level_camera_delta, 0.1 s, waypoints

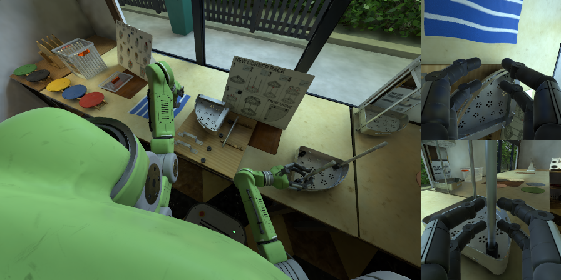R 391 564 179, 100 0 5, 5 -2 -100, 15, tips 19 -15 146, 18 17 146, -18 16 147, -18 -15 146. L -172 496 564, -1 85 53, 32 -50 80, 27, tips 18 21 147, 18 -21 147, -18 -21 147, -18 21 147. Base. Camera 673, 0 85 53, 100 0 0

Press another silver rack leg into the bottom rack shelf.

R500500500500499499513t500494501i500505501m500505500r500494501 L500500500500501501500t500499499i500500500m500500500r500500500 B500500500
